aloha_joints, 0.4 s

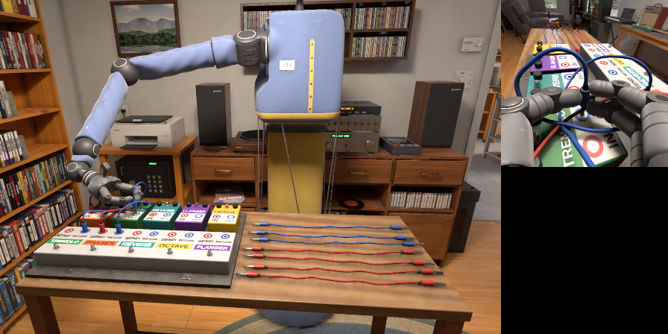R joints 61 76 -100 78 -2 64 140, 683 -552 101, 27 92 -28, 96 -28 3, 6, tips 0 -15 159, 15 14 159, -15 13 162. Torso joints 814. Base. Camera 1541 -42 537, -94 -13 -33, -13 99 -1
[1.061, 1.320, -1.750, 1.369, -0.040, 1.116, 2.443, 0.04, 0.000, -0.015, 0.159, 0.015, 0.014, 0.159, -0.015, 0.013, 0.162, 0.814, 0.000, 0.000, 0.000]

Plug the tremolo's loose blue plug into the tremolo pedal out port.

[1.031, 1.303, -1.740, 1.345, -0.014, 1.128, 2.452, 0.00, 0.000, 0.001, 0.149, 0.015, 0.004, 0.154, -0.015, -0.004, 0.152, 0.814, 0.000, 0.000, 0.000]
